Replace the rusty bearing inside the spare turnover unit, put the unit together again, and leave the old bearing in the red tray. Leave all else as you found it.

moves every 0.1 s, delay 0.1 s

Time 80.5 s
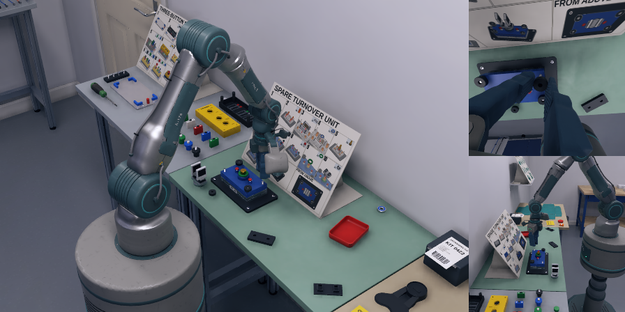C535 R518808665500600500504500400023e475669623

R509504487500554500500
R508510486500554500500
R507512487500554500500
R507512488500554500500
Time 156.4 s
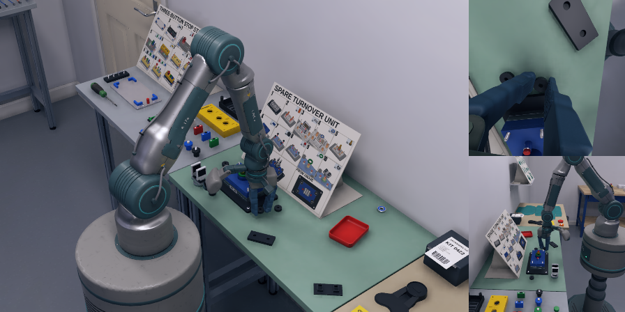C535 R511830644500600500401500488022e485676624

R499505499
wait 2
R499499500
hold
R498499500
R498499500
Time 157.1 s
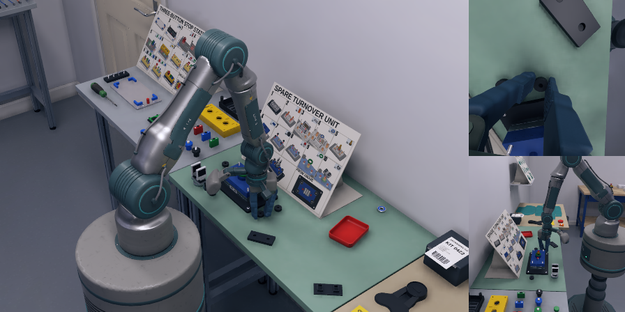C535 R511832644500600500400500491022e486677625

R499499500500501500500
R499499500
hold
hold
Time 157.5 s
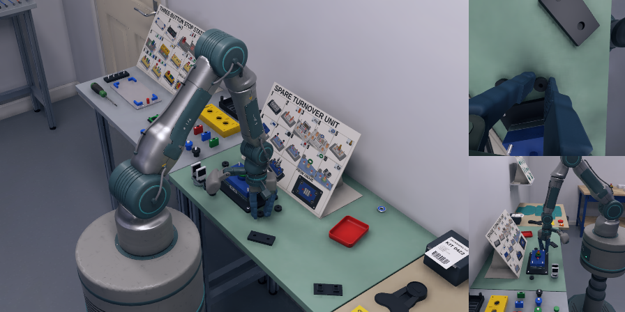C535 R510832644500600500400500492022e486677625

R499499500501500500510
R499499500500500500507
R499499499500500500500
hold
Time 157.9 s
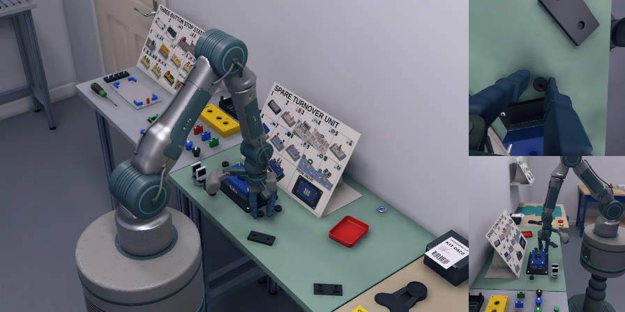C535 R510832644500600500400500492029e486677625

R499491500500504500500
R497476501500511500500
R496467506500525500500
R495468514500541501500
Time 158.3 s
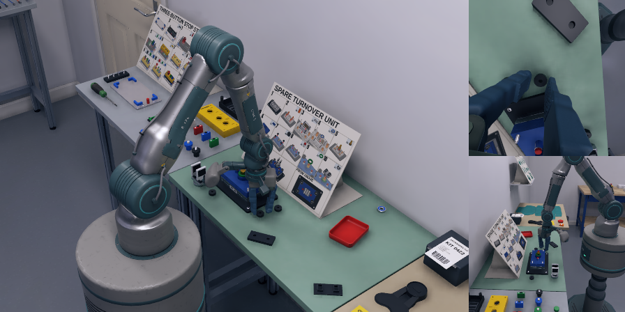C535 R510824645500600500401500511029e481672621

R496474521501552502500
R496478525501555501500
R495481527501555501500
R495483529502555501500
